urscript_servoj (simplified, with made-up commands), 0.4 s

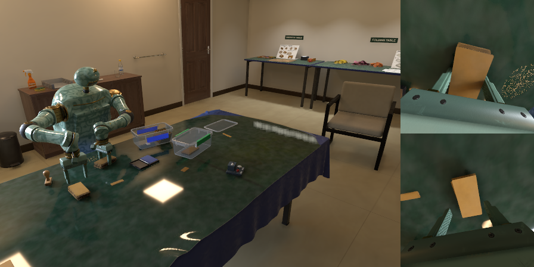R joints 114 56 -96 68 -123 110 -9, 621 -455 84, 0 -1 -100, -25 -97 1, 75. L joints 94 -21 -81 61 110 -116 30, 484 -177 14, 0 -1 -100, -100 -1 0, 64. Torso joints 149. Base. Camera 1783 -1126 800, -50 78 -38, 84 54 -1
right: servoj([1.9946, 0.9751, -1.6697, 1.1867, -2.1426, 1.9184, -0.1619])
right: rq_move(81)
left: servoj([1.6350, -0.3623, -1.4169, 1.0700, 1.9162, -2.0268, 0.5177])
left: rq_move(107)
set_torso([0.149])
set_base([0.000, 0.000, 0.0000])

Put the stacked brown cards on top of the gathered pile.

right: servoj([1.9092, 0.9745, -1.6482, 1.1747, -2.1246, 1.8311, -0.1201])
right: rq_move(46)
left: servoj([1.6354, -0.3622, -1.4171, 1.0701, 1.9172, -2.0276, 0.5181])
left: rq_move(123)
set_base([0.000, 0.000, -0.0003])
